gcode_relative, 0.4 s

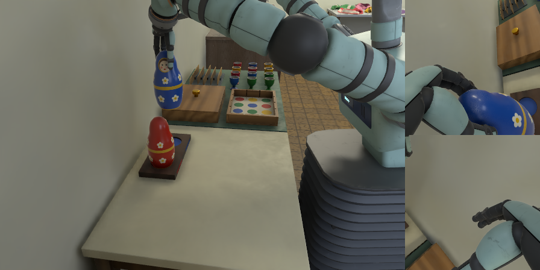R 534 -225 404, 0 0 -100, 100 0 0, 81, tips 13 -10 103, 18 89 104, 3 90 105. L 630 6 299, -1 0 -100, -43 90 1, 46, tips 13 -9 105, 20 -67 105, 5 -68 106. Base. Camera 531 755 508, 1 -87 -49, -100 -1 -1

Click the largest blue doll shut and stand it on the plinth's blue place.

T1 G91 G1 X-0.2 Y-1.3 Z-0.2
T2 G91 G1 X9.9 Y-73.3 Z-31.8 A0.0 B0.0 C0.0 S31.7
T2 M100 (thumb) -1.2 0.8 0.7
